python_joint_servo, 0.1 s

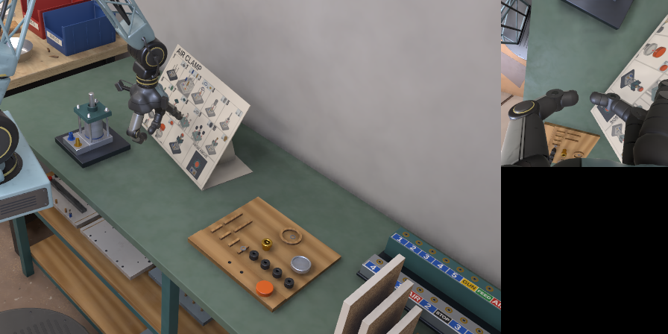R joints -10 17 -2 133 5 30 -26, 510 93 158, 0 1 -100, 86 50 0, 18, tips 0 -22 158, 30 125 157, 0 19 160, -30 125 157. Torso joints 566. Camera -99 -1224 1187, 48 63 -61, 84 -54 10
arm.servo_j([-0.174, 0.298, -0.036, 2.321, 0.083, 0.522, -0.460])
arm.gripper.move(0.018)
arm.move_thumb(0.000, -0.022, 0.158)
arm.move_index(0.030, 0.125, 0.157)
arm.move_middle(0.000, 0.019, 0.160)
arm.move_ring(-0.030, 0.125, 0.157)
torso.move(0.566)

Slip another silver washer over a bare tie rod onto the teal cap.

arm.servo_j([-0.067, 0.320, -0.050, 2.305, 0.080, 0.520, -0.576])
arm.move_index(0.030, 0.124, 0.157)
